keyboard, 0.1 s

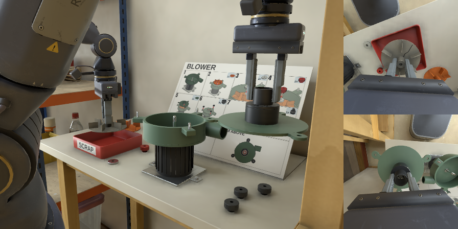R 168 77 500, 0 100 0, -85 0 53, 35. L -203 210 843, 0 100 -1, -44 1 90, 22. Base. Camera 304, 0 23 97, 100 0 0

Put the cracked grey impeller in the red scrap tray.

R> x10 L> f1 x22
